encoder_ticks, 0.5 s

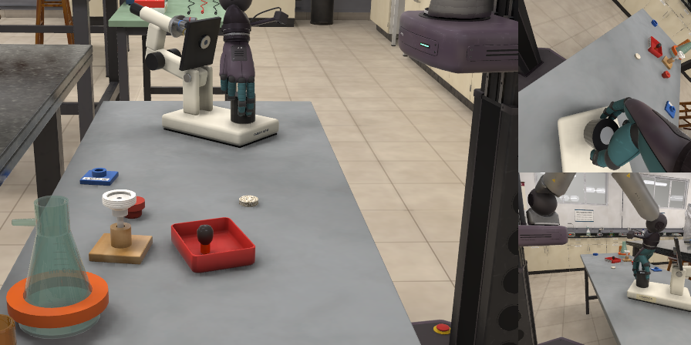R joints 61 62 35 91 -21 46 -108, 438 -243 83, -3 -31 -95, 9 95 -31, 55, tips 15 11 125, 24 80 126, 6 80 125, -10 41 66, -22 39 59. Torso joints 775. Camera 786 1499 529, -20 -92 -33, -98 21 1
2741,2759,2444,3079,1808,2566,822,55,15,11,125,24,80,126,6,80,125,-10,41,66,-22,39,59,775

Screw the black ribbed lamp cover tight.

2630,2650,2239,3213,2091,2199,1450,37,17,39,119,23,65,123,6,65,122,-10,41,61,-20,40,55,775
